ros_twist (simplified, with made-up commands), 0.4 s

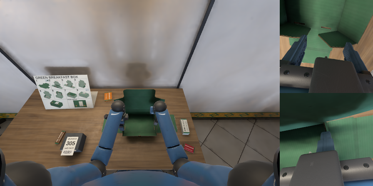R 525 -119 97, 35 0 -94, 0 -100 0, 0. L 436 122 103, -1 0 -100, -100 0 1, 84. Base. Camera 102 -1 881, 62 0 -79, 0 -100 0

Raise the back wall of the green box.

right_twist: {linear: {x: 0.000, y: 0.000, z: 0.000}, angular: {x: 0.00, y: 0.00, z: 0.00}}
right_gripper: {position: 0.000}
left_twist: {linear: {x: 0.088, y: -0.001, z: -0.037}, angular: {x: 0.00, y: 0.00, z: 0.00}}
left_gripper: {position: 0.074}
cmd_vel: {linear: {x: 0.000, y: 0.000}, angular: {z: 0.000}}
